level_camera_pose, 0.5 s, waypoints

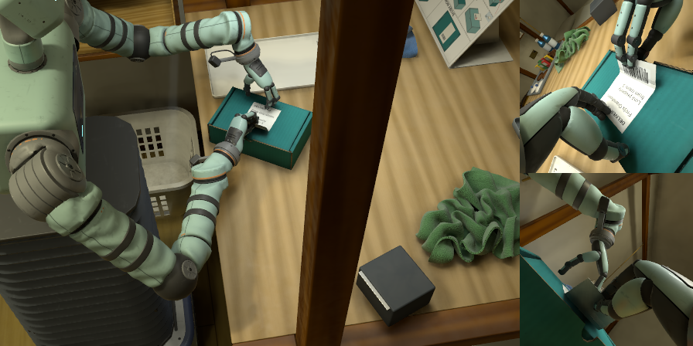R -34 1182 1064, 47 54 70, 22 -84 50, 0, tips 12 33 104, 14 42 105, 4 43 105. L -19 1196 1160, -10 99 7, -82 -13 56, 49, tips 13 -9 104, 18 -70 105, 4 -70 105. Base. Camera 2082, -1 79 61, 100 1 0
R492796516547554570522416550000t500500500i500500500m500500500 L495799540490599507418487556049t500500500i500500500m500500500 B500500500

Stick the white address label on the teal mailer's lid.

R492795516547554570522416550000t504519492i502489495m500496498 L489797540489599508418486556049m499500501
